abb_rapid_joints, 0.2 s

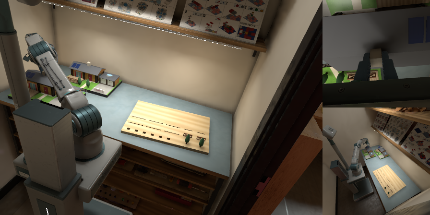R joints -67 59 -26 49 14 69 48, 480 571 149, 18 -1 -98, -2 100 -1, 20. Torso joints 547. Base. Camera -570 -437 854, 82 17 -55, 29 -94 15
MoveAbsJ [-66.7,59.2,-26.0,49.3,14.5,68.7,48.3], vmax, fine, tool0;
g_MoveTo 19.5;
Set_torso [546.8];
Set_base [0.0,0.0,0.0];

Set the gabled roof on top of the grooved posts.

MoveAbsJ [-67.5,59.4,-27.8,50.1,16.3,68.0,47.4], vmax, fine, tool0;
g_MoveTo 0.1;
